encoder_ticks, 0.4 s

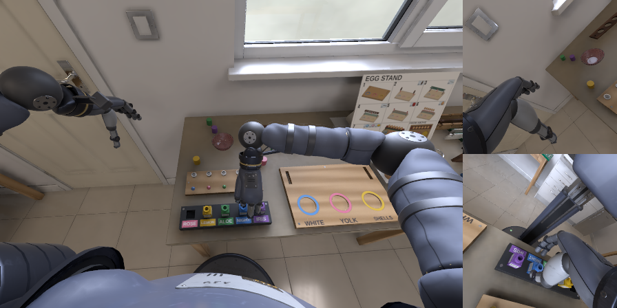R joints 77 16 -96 99 113 -91 -104, 332 -20 880, 0 0 -100, -99 -11 0, 39, tips 14 19 124, 24 74 126, 6 73 125, -10 40 58, -22 41 53. L joints 98 93 -90 128 72 -67 39, 440 381 1034, 0 0 -100, -100 0 0, 96, tips 15 12 123, 21 -106 124, 4 -106 125, -13 -107 122, -28 -104 102. Torso joints 693. Base. Head 9 53. Camera 124 14 1396, 60 9 -79, 15 -99 0
2928,2232,953,3171,3328,1008,861,39,14,19,124,24,74,126,6,73,125,-10,40,58,-22,41,53,3166,3106,1021,3503,2872,1290,2488,96,15,12,123,21,-106,124,4,-106,125,-13,-107,122,-28,-104,102,693,0,0,2048,2149,2647

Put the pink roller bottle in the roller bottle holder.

2918,2469,980,3244,3338,1056,833,41,15,19,124,24,75,126,6,74,125,-10,40,64,-21,39,59,3166,3106,1021,3503,2872,1291,2487,96,15,12,123,21,-106,124,4,-106,125,-13,-107,122,-28,-104,102,693,0,0,2048,2149,2647
